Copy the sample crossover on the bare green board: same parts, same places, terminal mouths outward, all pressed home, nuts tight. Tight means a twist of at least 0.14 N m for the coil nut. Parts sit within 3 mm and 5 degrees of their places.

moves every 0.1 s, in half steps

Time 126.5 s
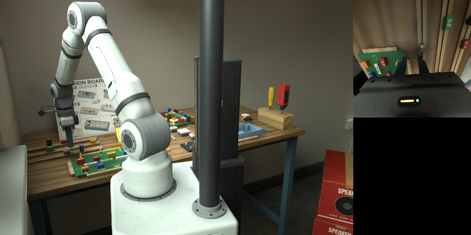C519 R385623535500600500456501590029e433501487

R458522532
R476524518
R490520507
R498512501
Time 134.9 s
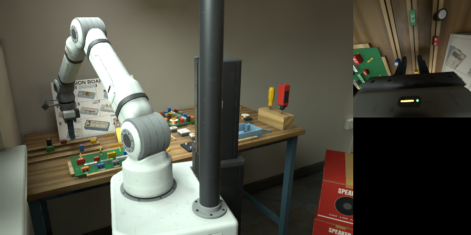C519 R379623558500600500456500590029e429512499

R423508560
R441516546
R462524531
R480524517
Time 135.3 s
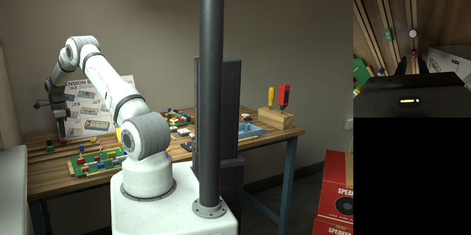C519 R366626568500600500456500590029e421526506

R494518506
R500510500
R501506497500500500500
R500502500
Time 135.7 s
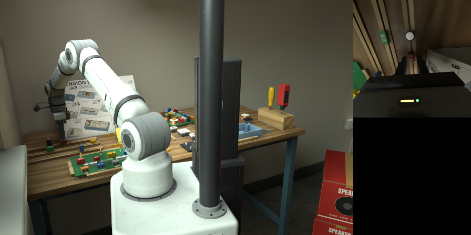C519 R365629569500600500456500590029e420528507

hold
hold
hold
R500512500
R500524500
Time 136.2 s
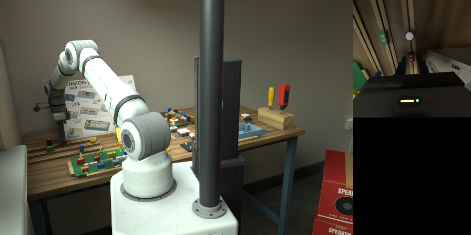C519 R365629569500600500456500590029e420529507

R501530502
R501522502
R503512501
R502504499
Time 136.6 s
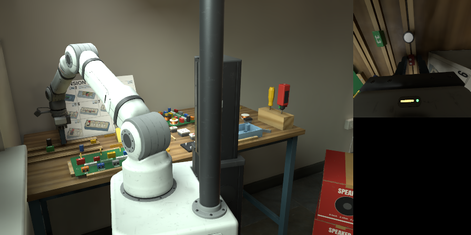C519 R365634569500600500456500590029e419531508

hold
R500500500500500500471
hold
hold
